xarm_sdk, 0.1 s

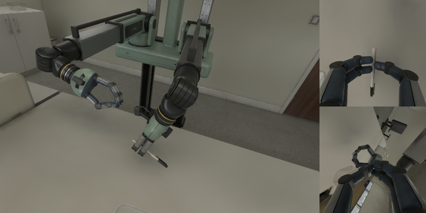R 706 37 197, -3 94 -35, -55 28 79, 0, tips 0 -8 145, 12 8 147, -12 3 145. L 741 144 75, 4 -37 -93, -99 9 -8, 2, tips 0 11 130, 12 -8 131, -12 -7 131. Camera 1103 271 502, -81 -19 -56, -31 94 13
right.set_servo_cartesian([705.7, 36.9, 197.5, 113.8, 30.5, -165.7])
right.set_gripper_position(0)
right.move_thumb(0.0, -7.7, 145.3)
right.move_index(11.5, 8.0, 146.8)
right.move_middle(-11.5, 2.6, 145.0)
left.set_servo_cartesian([740.5, 144.3, 75.4, -175.3, -21.6, -96.8])
left.set_gripper_position(11)
left.move_thumb(0.0, 11.2, 129.6)
left.move_index(11.5, -7.5, 130.9)
left.move_middle(-11.5, -7.4, 131.0)

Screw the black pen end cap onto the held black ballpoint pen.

right.set_servo_cartesian([705.7, 37.0, 197.4, 113.8, 30.5, -165.7])
right.move_thumb(0.0, -3.2, 143.4)
right.move_index(11.5, 2.5, 144.6)
right.move_middle(-11.5, 2.0, 144.6)
left.set_servo_cartesian([717.4, 135.8, 101.6, -177.8, -36.0, -92.6])
left.set_gripper_position(0)
left.move_thumb(0.0, 2.2, 123.6)
left.move_index(11.5, -0.5, 126.9)
left.move_middle(-11.5, -0.4, 127.0)
